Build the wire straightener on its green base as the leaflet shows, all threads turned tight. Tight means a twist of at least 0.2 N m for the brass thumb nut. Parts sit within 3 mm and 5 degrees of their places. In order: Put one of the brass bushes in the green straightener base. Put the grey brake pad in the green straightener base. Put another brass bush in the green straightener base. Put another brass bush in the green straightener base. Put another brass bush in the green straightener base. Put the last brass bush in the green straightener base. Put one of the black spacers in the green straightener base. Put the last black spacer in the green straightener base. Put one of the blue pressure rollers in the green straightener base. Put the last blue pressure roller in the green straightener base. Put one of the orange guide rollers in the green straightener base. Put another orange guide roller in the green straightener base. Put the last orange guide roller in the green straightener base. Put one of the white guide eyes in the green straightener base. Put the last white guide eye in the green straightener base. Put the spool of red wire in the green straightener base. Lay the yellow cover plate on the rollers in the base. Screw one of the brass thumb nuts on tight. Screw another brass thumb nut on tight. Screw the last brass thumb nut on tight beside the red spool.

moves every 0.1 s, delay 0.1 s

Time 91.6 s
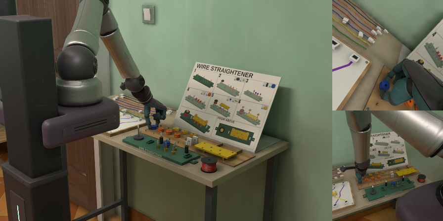C518 R486659688500600500570500572012t515527625i515565626m506544574r490540566l479539559e437530637

R500497498m500500497r500500497
R500492498t501510498i501492498m500500497l501500497
R502486493m500500497r500500497
R505481483t501509498m500500497r500500497l501501498
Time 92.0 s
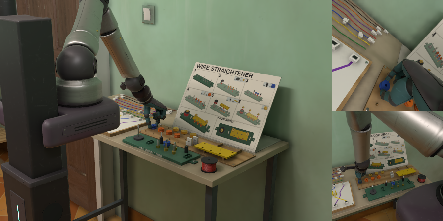C518 R486658687500600500570500572011t515528624i515564625m507544571r490540563l479539557e437528636

R511479468m500500497l500500498
R516479453t500508498m500500497r500500497l500500498
R519480441
R521482434m500500497r499501498l500501498
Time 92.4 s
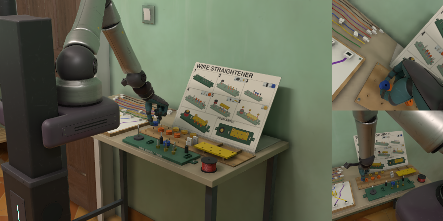C518 R490651678500600500570500572011t515528624i515564626m507544567r491540560l479539554e445519630

R522483431
R522485430
R522488430r500501499l500501499
R522490430
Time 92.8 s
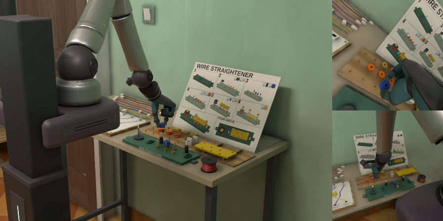C518 R497646656500600500570499572011t515528624i515564626m507544565r490541558l479540553e459510619

R522494430
R521497431
R518502439
R514507453e530505485
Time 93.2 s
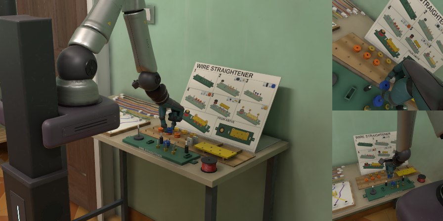C518 R505645635500600500570500572011t515528624i515564626m507544565r490542558l478541552e473507608

R509509469e521509495
Re511507500
R501504492
hold
